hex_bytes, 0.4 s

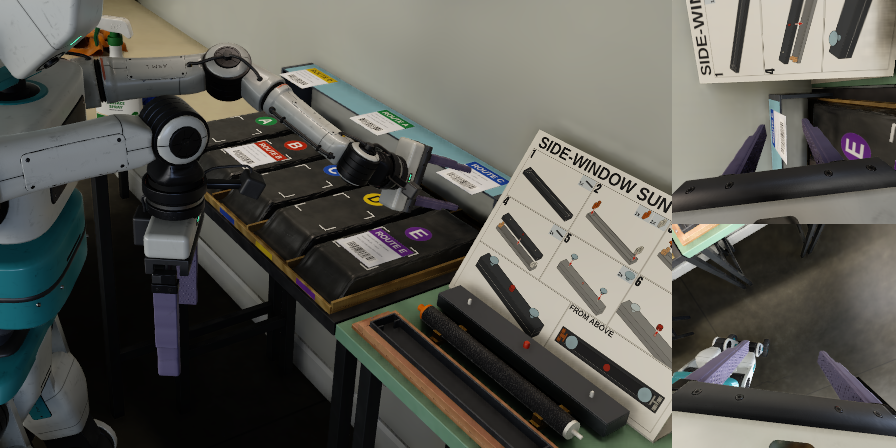R -145 629 820, 0 100 0, 0 0 -100, 128. L 287 745 1467, 79 38 49, -24 92 -31, 66. Base. Camera 1780, 3 50 87, 100 -7 0

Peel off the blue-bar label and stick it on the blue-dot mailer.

8008008008008008000008057759658008008007B8800800800
